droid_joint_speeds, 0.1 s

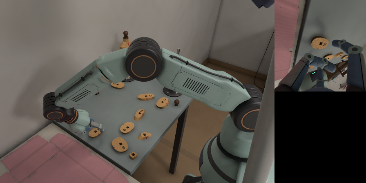R joints -26 51 69 -27 75 144, 511 158 865, -12 -49 -86, -22 -84 50, 60, tips 0 28 102, 38 21 147, -37 21 147. Torso joints 261. Base. Camera 37 634 1576, 37 -70 -61, -88 -48 1

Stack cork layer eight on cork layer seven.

[-0.03, 0.03, -0.06, 0.01, 0.04, 0.01, 0.58, 0.000, 0.000, 0.000, 0.000, 0.000, 0.000, 0.000, 0.000, 0.000, 0.000, 0.000, 0.000, 0.00]
